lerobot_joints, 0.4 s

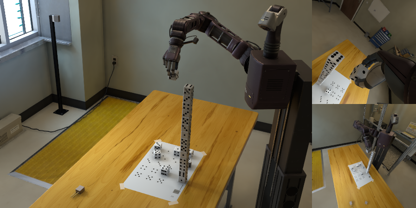R joints 120 47 -99 109 114 -59 0, 452 -62 564, 0 0 -100, 47 88 0, 33, tips 13 15 105, 20 60 105, 6 61 105, -9 36 47, -18 35 43. Torso joints 880. Base. Camera 661 1537 1261, -7 -88 -47, -100 7 2
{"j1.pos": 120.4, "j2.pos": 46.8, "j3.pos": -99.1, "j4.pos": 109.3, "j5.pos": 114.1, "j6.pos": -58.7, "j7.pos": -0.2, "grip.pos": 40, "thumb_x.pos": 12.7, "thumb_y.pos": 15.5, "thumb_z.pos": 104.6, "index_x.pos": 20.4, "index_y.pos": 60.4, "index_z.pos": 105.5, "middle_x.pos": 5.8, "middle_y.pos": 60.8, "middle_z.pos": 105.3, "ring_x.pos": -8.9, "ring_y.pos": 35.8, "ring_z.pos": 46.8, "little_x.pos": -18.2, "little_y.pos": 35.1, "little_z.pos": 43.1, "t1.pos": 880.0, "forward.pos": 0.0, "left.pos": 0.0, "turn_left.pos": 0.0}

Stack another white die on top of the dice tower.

{"j1.pos": 125.6, "j2.pos": 43.0, "j3.pos": -99.2, "j4.pos": 120.6, "j5.pos": 110.4, "j6.pos": -54.5, "j7.pos": 16.0, "grip.pos": 22, "thumb_x.pos": 14.7, "thumb_y.pos": 31.5, "thumb_z.pos": 100.6, "index_x.pos": 18.7, "index_y.pos": 52.2, "index_z.pos": 104.2, "middle_x.pos": 5.3, "middle_y.pos": 53.8, "middle_z.pos": 103.3, "ring_x.pos": -8.6, "ring_y.pos": 35.6, "ring_z.pos": 46.7, "little_x.pos": -17.8, "little_y.pos": 35.0, "little_z.pos": 43.2, "t1.pos": 880.5, "forward.pos": 0.0, "left.pos": 0.0, "turn_left.pos": 0.0}
